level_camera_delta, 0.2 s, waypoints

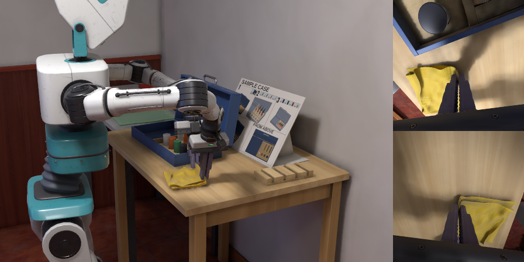R 29 708 1693, -10 95 28, -96 -1 -29, 4. L -4 710 1796, 7 95 -29, 96 2 29, 5. Base. Camera 744, 0 31 95, 100 0 0

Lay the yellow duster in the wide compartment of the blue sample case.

R489458495500500499502 L489459494501500499495 B500500500
